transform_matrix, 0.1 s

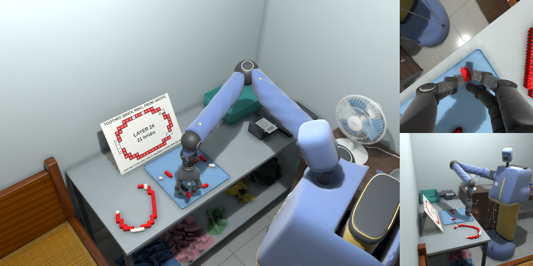R 625 19 835, 0 0 -100, 80 60 0, 8, tips 0 -16 177, 15 19 179, -15 9 177. Base. Camera -61 921 2320, 41 -59 -69, -80 -60 3
matrix: -0.600 0.800 -0.005 0.625 0.800 0.600 0.003 0.019 0.005 -0.002 -1.000 0.835; gripper: 0.008; thumb: 0.000 -0.016 0.177; index: 0.015 0.019 0.179; middle: -0.015 0.009 0.177
base: 0.000 0.000 0.000

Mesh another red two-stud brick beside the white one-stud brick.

matrix: -0.590 0.807 -0.006 0.636 0.807 0.590 0.004 0.031 0.007 -0.002 -1.000 0.835; gripper: 0.000; thumb: 0.000 -0.013 0.176; index: 0.015 0.014 0.178
